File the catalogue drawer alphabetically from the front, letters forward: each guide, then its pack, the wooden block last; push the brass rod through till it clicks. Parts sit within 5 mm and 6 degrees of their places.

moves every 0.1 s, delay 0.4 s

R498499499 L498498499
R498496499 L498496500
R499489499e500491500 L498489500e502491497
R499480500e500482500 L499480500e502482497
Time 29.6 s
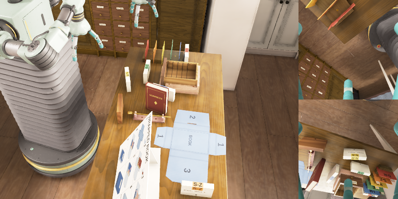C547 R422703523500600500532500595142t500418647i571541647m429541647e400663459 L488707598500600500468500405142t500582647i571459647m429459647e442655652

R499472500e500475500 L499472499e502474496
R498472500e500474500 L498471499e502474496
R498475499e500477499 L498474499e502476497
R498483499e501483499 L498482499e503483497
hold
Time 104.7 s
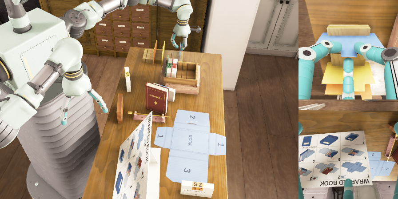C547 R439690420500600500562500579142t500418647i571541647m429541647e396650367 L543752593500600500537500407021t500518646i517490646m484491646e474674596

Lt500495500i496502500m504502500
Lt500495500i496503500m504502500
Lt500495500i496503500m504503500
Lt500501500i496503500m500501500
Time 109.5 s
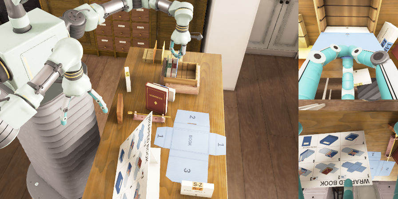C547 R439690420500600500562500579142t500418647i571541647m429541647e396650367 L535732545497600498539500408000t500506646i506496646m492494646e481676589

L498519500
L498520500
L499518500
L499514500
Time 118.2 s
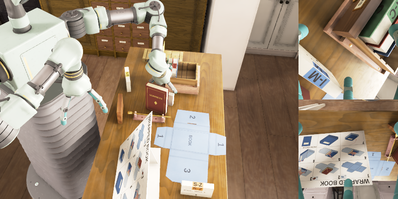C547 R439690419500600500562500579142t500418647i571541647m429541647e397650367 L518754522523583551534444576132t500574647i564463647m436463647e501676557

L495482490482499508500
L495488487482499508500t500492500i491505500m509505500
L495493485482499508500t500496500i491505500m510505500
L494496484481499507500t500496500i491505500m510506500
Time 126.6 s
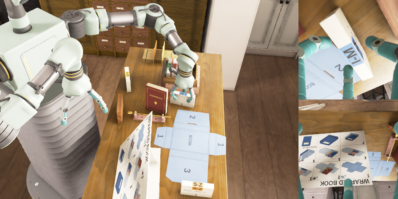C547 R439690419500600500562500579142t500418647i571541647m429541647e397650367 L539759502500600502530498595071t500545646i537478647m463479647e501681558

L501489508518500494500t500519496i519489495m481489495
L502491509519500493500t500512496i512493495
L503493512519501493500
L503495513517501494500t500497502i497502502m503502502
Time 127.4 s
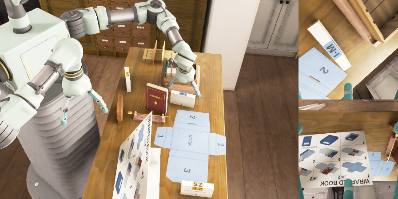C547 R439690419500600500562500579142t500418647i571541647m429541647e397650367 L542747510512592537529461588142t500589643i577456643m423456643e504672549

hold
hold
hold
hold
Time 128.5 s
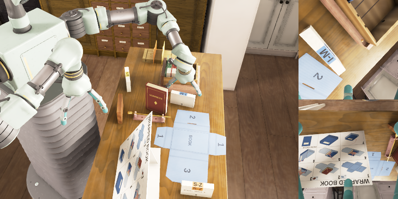C547 R439690420500600500562500579142t500418647i571541647m429541647e397650367 L542748512513590541528456586142t500593640i580454641m420454640e504673547

L498506500
hold
hold
Lt500495503i495503503m503502502
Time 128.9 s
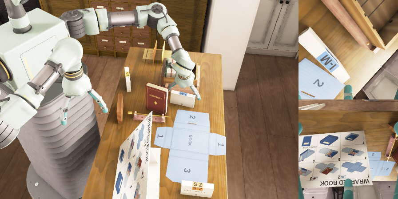C547 R439690419500600500562500579142t500418647i571541647m429541647e397650367 L542755512513590542528456585142t500593640i580454641m420454640e504676546

Lt500487507i488507506m509506507
Lt500488506m509505506
Lt500491503i491505503m510505504
Lt500495501i494504501m509505502
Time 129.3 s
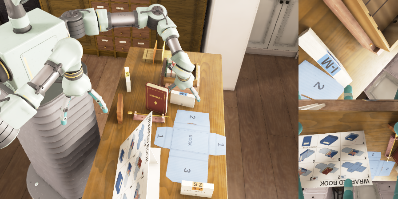C547 R439690420500600500562500579142t500418647i571541647m429541647e397650367 L542756512514590542528456585142t500593640i580454641m420454640e504677546

Lt500497500m505503500
Lt500497500i499500500m500500501
Lt500505499i494502502m505502502
Lt500500501i487507504m513507504
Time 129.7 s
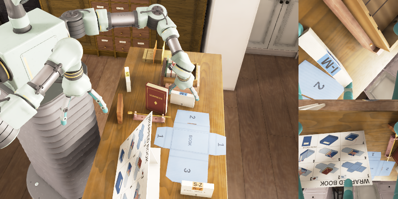C547 R439690419500600500562500579142t500418647i571541647m429541647e397650367 L542756512514590542528456585142t500579647i568461646m431460646e504677546

Lt500493503i478512504m522512504
Lt500486504i473514504m527514504
hold
hold
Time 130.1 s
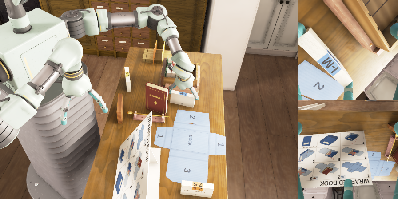C547 R439690420500600500562500579142t500418647i571541647m429541647e397650367 L542756512514590542528456585140t500579646i567462646m432462647e504677546

Li475506502
Lt500501500i477504503m523505504
Lt500504499i480502502m520503503
Lt500509496i500492499m502493499
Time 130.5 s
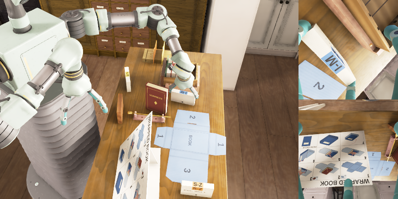C547 R439690420500600500562500579142t500418647i571541647m429541647e397650367 L542757512514590542528456585124t500566650i565471648m433470648e504677546

Li501490498m502492498
Li499490498m503492498
Li497493499m505495499
Li496496501m505497501
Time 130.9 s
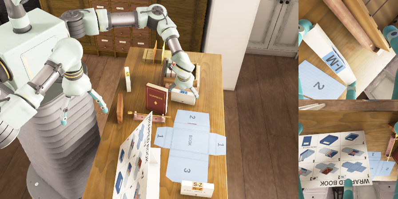C547 R439690419500600500562500579142t500418647i571541647m429541647e397650367 L542756512514590542528456585128t500570649i566470647m433469647e504677546

Li495499501
Li494501502m505501502
Li494502502m506502502
Li493503502m507503502
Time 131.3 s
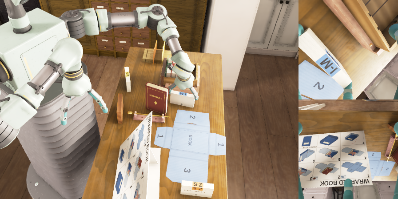C547 R439690419500600500562500579142t500418647i571541647m429541647e397650367 L542756512514590542528456585139t500575647i568458645m433459645e504677546

L499494500i493504502m507504502
L499486500i492504503m508504503
L499474500i492504503m508504503
L498460501i491504503e499476502
L497450504500498500500m509504503
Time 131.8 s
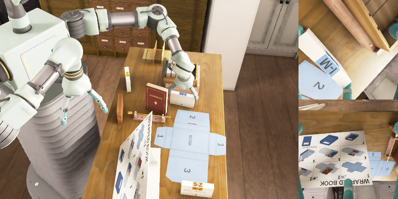C547 R439690419500600500562500579142t500418647i571541647m429541647e397650367 L542756512513590542528456585138t500575647i567459645m433460645e504677546

L496445512500494500500i490503502
L494451519500487500500i490503502m510503502
L494464522500478500500m511502502
L495478521500471500500i489503502
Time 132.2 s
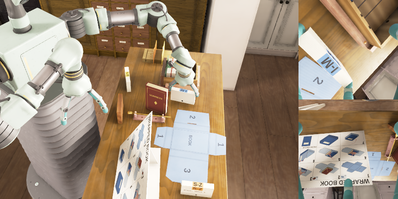C547 R439690420500600500562500579142t500418647i571541647m429541647e396650367 L542747512514590542528456585136t500575647i567462646m433462646e504669548

L496487520501466501500m511502503
L497491519501465501500i488502503m512502503
L496493518500466500500
L496495519500466500500i488502503m513502503
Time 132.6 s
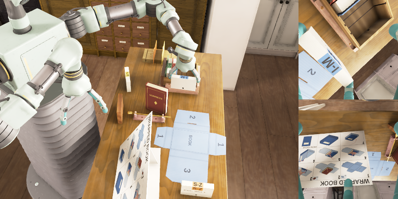C547 R438690420500600500562500579142t500418647i571541647m429541647e397650367 L540732518506590543512457589135t500574647i567463646m434463646e502663553

L495496519500466500500i487502503
L495497519500466500500m514501502
L496498518500466500500i486502503
L496499519500466500500
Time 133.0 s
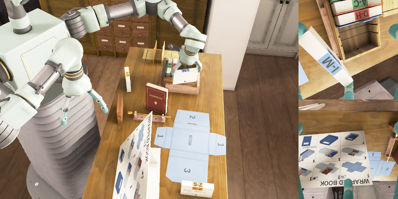C547 R439690419500600500562500579142t500418647i571541647m429541647e396650367 L539729525487590542474456586135t500574647i567463646m433463646e501663555

L496498519500466500500i485501503m514502503
L495498521500466500500m515502503
L494498522500466500500i484502503
L494498524500467500500i484502503
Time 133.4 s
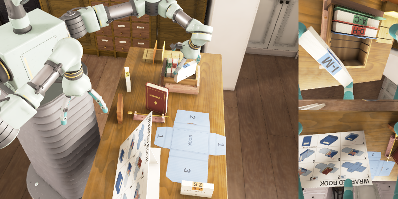C547 R439690420500600500562500579142t500418647i571541647m429541647e396650367 L538729532470590532441456568135t500574647i567463646m434463646e500666558

L494498525500470500500m516502503
L494498521500477500500i483502503
L495498512500486500500m517502503
Li482503503
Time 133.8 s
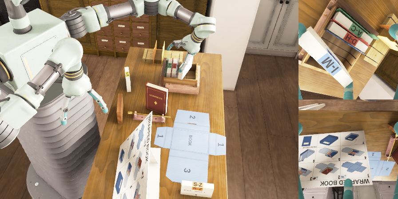C547 R439690419500600500562500579142t500418647i571541647m429541647e396650367 L536729539459590517418456537135t500574647i566462646m434463646e498668565

L498497500m518503503
hold
Li481503503
Lm519503503
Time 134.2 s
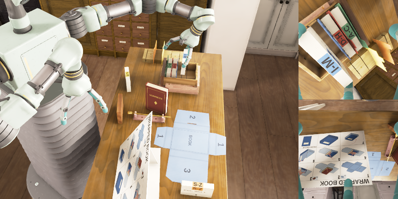C547 R439690420500600500562500579142t500418647i571541647m429541647e396650367 L535729545456590506411456514135t500574647i566462646m434462646e495670570

hold
Lm520503503
L498498500i480503503
hold
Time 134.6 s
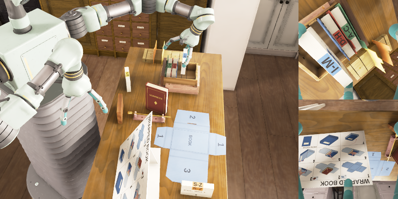C547 R439690419500600500562500579142t500418647i571541647m429541647e396650367 L535729545456590506411456514135t500574647i566462646m434462646e495670570

Li479504503m521503503
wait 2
L495501500500500499500i479504503m522503504
L491504500i478504503
L489506501500500498500m522504504
L489507501500501498500m523504503
L491508501500500498500i478504503
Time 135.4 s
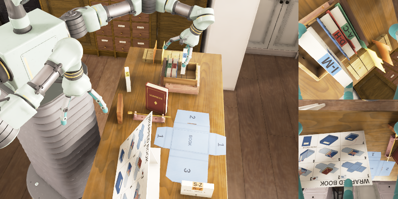C547 R439690419500600500562500579142t500418647i571541647m429541647e396650367 L534729545456590506411456514135t500574647i566463646m434462646e495670570

L493510500500500498500i477504503m524504503
L496511500
L497513499
L498515500m525504503
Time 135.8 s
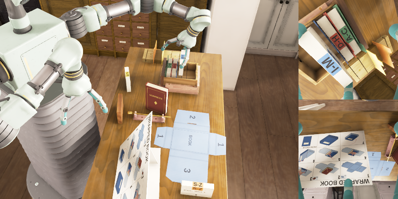C547 R439690420500600500562500579142t500418647i571541647m429541647e396650367 L531732546458591506411458515135t500574647i566463646m434463646e493672574

L497518500i476504503
L496519500
L494519501
L494516501i475504503m526504503
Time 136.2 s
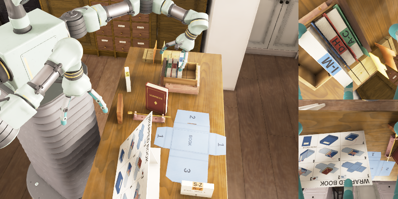C547 R439690419500600500562500579142t500418647i571541647m429541647e396650367 L531737546459591506410458514135t500574647i566463646m434463646e492674575

L495512501
L497507500
Lm527505503
Li474504503
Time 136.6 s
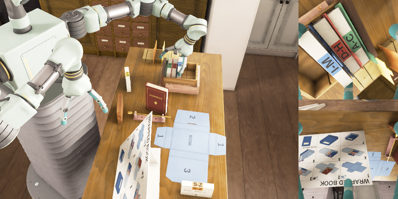C547 R439690420500600500562500579142t500418647i571541647m429541647e396650367 L529745546459591506410458514135t500574647i566463646m434463646e492677575

hold
hold
Li473505504m528505503
Lt500505500i477502505m524502505
Lt500510498i484498505m517498505
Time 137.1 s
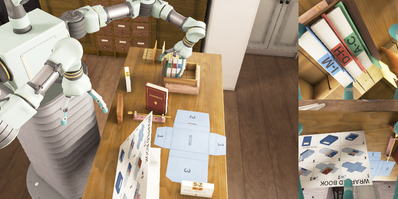C547 R439690420500600500562500579142t500418647i571541647m429541647e396650367 L529747546459591506410459514135t500575647i566463646m434463646e492677576

Lt500510498i486497505m515497505
Li487497504m514497504
Li488497504m513497504
Li489497503m512497503
Li491498503m511498503
Li492498502m510498502
Li492499502m508498502
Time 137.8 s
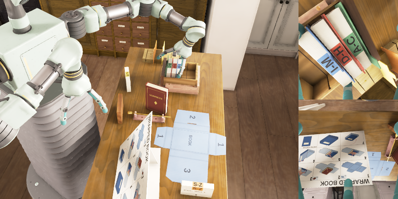C547 R438690419500600500562500579142t500418647i571541647m429541647e396650367 L529746546459591506410459514142t500586645i567459648m433459647e492677576

Li493499501m507499502
Li494500500m506499501
Li496500500m505499501
Li497500500m504499500
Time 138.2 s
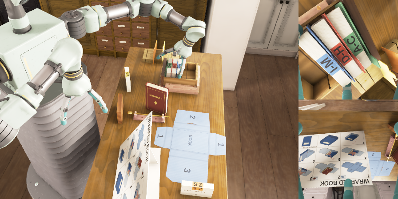C547 R439690419500600500562500579142t500418647i571541647m429541647e396650367 L529746546460591506410459514142t500586645i568457648m432457647e492677576

Li499500500m503500500
Li500499500m502500500
Li501500500m501500500
Li501500500m499500500
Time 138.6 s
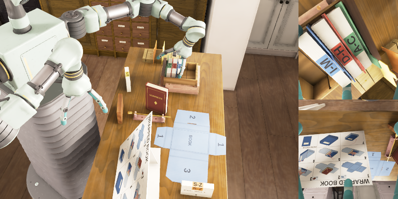C547 R439690420500600500562500579142t500418647i571541647m429541647e396650367 L529747546460591506410459514142t500586645i568457646m432456647e492677576

Li502501500m498500500
Lm497500500
Li503500499m497501499
Lm497501499
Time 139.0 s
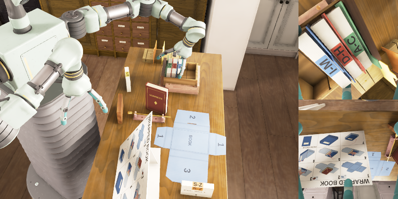C547 R439690420500600500562500579142t500418647i571541647m429541647e396650367 L529747546459591506410459514142t500586645i570456646m432456646e492677576

Li502500499
Lm498500499
hold
hold
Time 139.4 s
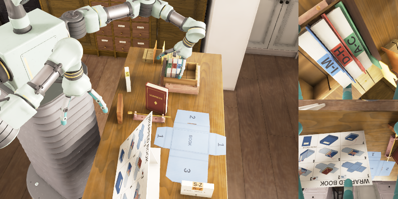C547 R439690419500600500562500579142t500418647i571541647m429541647e396650367 L529747546459591506410459514142t500586645i573457645m428457645e492677575

hold
L499489499
L498480500500501500500
L498470502500507499500
L496467506499514498500t500493502i497502502m503502502
L496470509499523498500t500485502i490506502m510506502
L494477511499530497500
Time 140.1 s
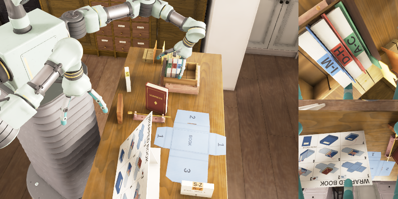C547 R439690420500600500562500579142t500418647i571541647m429541647e396650367 L529745546459591506410459514142t500586645i574457645m426457644e492677576

L494484512499534497500t500492500i490506500m510506500
L494489513499535497500t500494500i490506500m510506500
L494492514498535497500t500495500i490506500m510506500
L494494514498536497500t500495500i490506500m511506500
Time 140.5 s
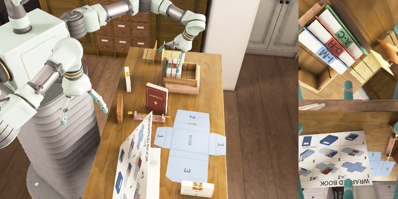C547 R439690420500600500562500579142t500418647i571541647m429541647e396650367 L528735548463592513414461532138t500575647i567461647m432461647e490673579

L494496514497536498500t500495500i490506500m511506500
L494497513498536498500t500493500i490506500m511506500
L494498513497535498500t500492500i490506500m511506500
L494498513497535498500t500491500i490506500m510506500
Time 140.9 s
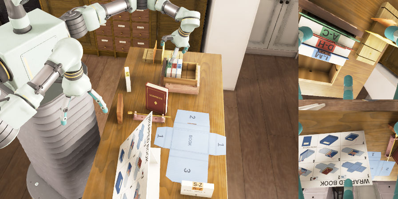C547 R439690419500600500562500579142t500418647i571541647m429541647e396650367 L527732554475594524434465567113t500567647i555468647m445468647e486672584

L495498513497535499500t500491500i490506500m510506500
L494498512497536500500t500491500i490506500m510506500
L495498512497536500500t500492500i489506500m510506500
L494498512496536500500t500489500i489506500m510506500
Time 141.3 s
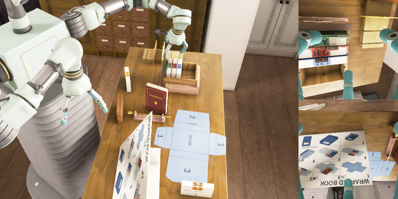C547 R439690420500600500562500579142t500418647i571541647m429541647e396650367 L526731559490595529469469590088t500558647i543475647m458476647e479674591

L495498512496535500500t500488500i489506500m510506500
L495498512497535501500t500488500i495503500m504503500e478509515
L495498512497536502500t500487500i495503500m505503500e479509514
L495498512497536502500t500487500e479509513
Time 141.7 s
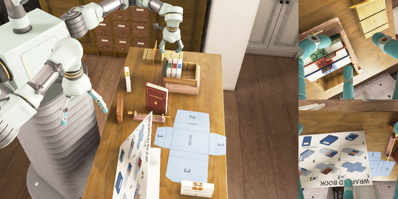C547 R439690420500600500562500579142t500418647i571541647m429541647e396650367 L525731563503596527511473596062t500547647i531482647m470483647e472676598

L495498512497536502500t500497499i493504498m507504498e481507511
L495499513498535502500t500497500i499501500m501501500
L495499513498536502500t500495498i495503498m505502498
L496498513498536503500t500489497i491505496m509505496
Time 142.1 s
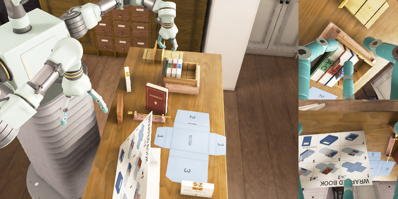C547 R439690420500600500562500579142t500418647i571541647m429541647e396650367 L524731567511598519552478583039t500531647i522487647m477487647e463679603

L496498513498536503500t500499501i502499501m498499501
L496498512499535503500t500502502i505497502e490500505
L496498513499535503500e491501504
L496498512500536503500e494498503
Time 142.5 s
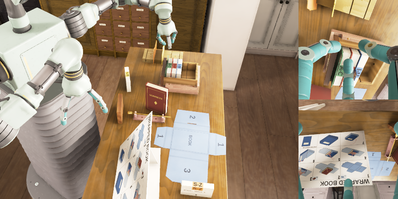C547 R439690420500600500562500579142t500418647i571541647m429541647e396650367 L523731571515598510583482553027t500524646i517490646m482490645e456681607

L496498513500536503500e496496502
L495499513501536503500e496496502
L496498513501536503500
L496499514501536503500
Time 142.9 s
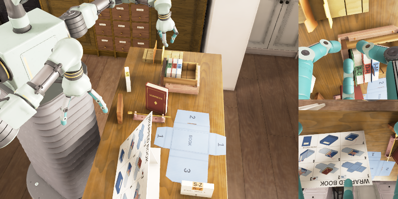C547 R439690420500600500562500579142t500418647i571541647m429541647e396650367 L522731576513599502598487513030t500523647i520489646m480489647e452681609

L496500514501536503500
L495501514502536503500
L495503514503536503500e503494499
L495506514503536503500
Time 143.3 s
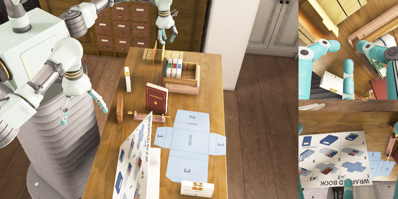C547 R439690420500600500562500579142t500418647i571541647m429541647e396650367 L521731580509600497594491469031t500523647i520488647m479488647e451678610

L496510513503536502500
L496514512503534502500
L496520510502527501500
L496524507501517501500
